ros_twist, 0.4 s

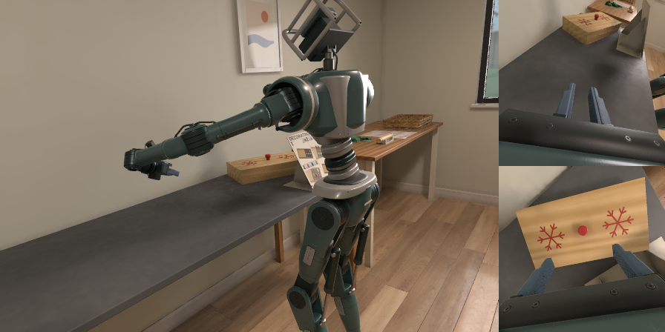R 612 -328 1089, 19 -9 -98, -40 -92 1, 100. L 516 393 1007, 22 -86 -47, -97 -24 -1, 24. Base. Camera -597 1083 1336, 68 -69 -25, -72 -69 -8

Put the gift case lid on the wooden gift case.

right_twist: {linear: {x: -0.007, y: 0.004, z: 0.018}, angular: {x: 0.00, y: 0.00, z: 0.00}}
right_gripper: {position: 0.100}
left_twist: {linear: {x: 0.000, y: 0.000, z: 0.000}, angular: {x: 0.00, y: 0.00, z: 0.00}}
left_gripper: {position: 0.024}
cmd_vel: {linear: {x: 0.000, y: 0.000}, angular: {z: 0.000}}
